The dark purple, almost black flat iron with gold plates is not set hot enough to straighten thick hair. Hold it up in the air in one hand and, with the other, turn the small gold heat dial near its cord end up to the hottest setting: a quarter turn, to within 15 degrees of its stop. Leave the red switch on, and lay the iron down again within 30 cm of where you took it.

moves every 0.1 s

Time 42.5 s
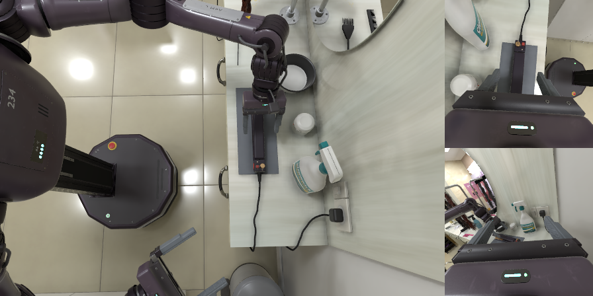C578 R493651230584507554551526418110e372687195 L528706309501586449400500497080e456643368

hold
hold
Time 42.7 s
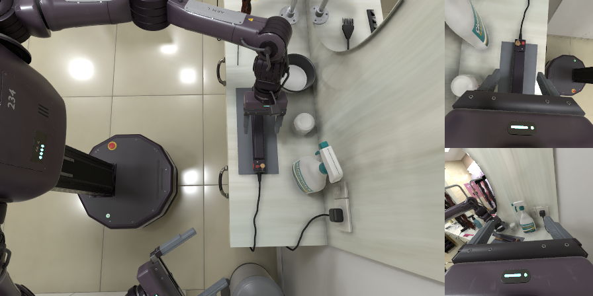C578 R493651230584507554551526418110e372687195 L528706309501587450400500498080e457641366

hold
L499499501
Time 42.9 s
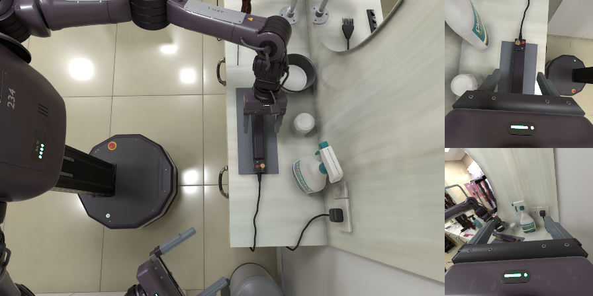C578 R493651230584507554551526418110e372687195 L528706309501587450400500498080e457641366

hold
R499499500500500500460 L498501501500500500485
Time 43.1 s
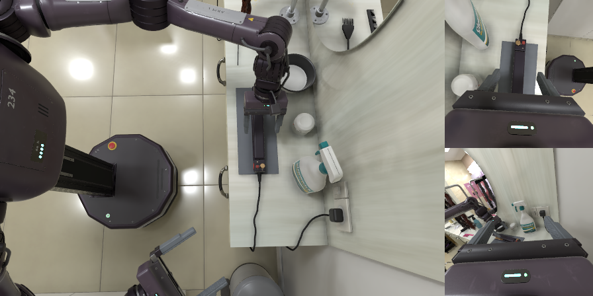C578 R493651230584507554551526418110e372687195 L528706309501587450400500498080e457641366

R499499501500500500460 L497511507e499500501
R498499501500500500460 L497521513e497502504
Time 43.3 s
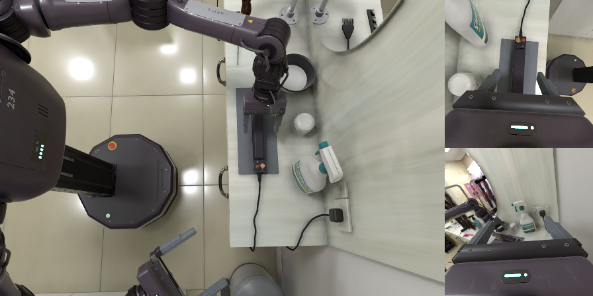C578 R493651230584507554551526418110e372687195 L527710311501587450400500498080e457641366

L498527514499500499500e498503504
R499499502500500500460 L498530511e499504500
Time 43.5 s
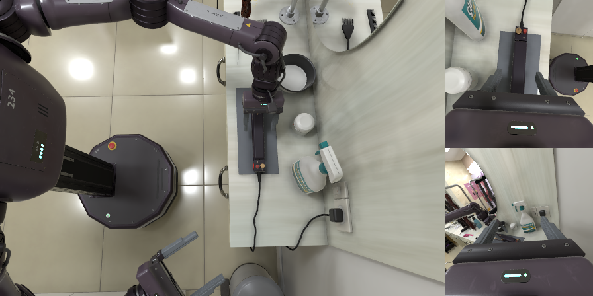C578 R493651230584507554551526418093e372687195 L527715313501587450400500498073e456642368

R499499501500500500460 L498528507e500504495
R499500500500500500460 L498524502e501505490
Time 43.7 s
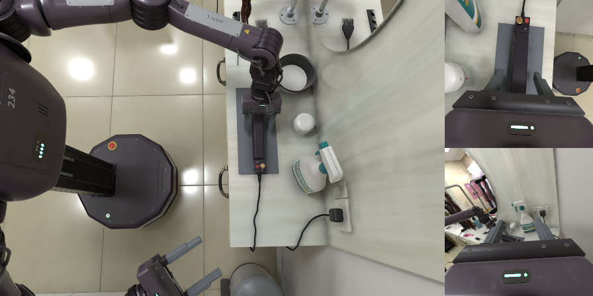C578 R493651230584507554551526418066e372687195 L527721315501586450400500498065e456643368

R498500500500500499460 L498517499e501504490
L498512499e500502492
